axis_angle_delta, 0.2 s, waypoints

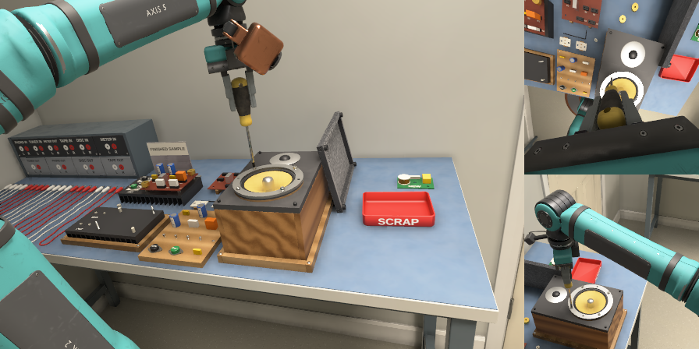R 444 -106 307, 0 0 -100, 45 -89 0, 32. Camera -232 -413 476, 84 36 -42, 33 -93 -15

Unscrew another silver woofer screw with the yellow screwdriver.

position: 0.0 0.1 -0.2; rotation: 0.00 0.00 1.00 23.0; gripper: 2.3
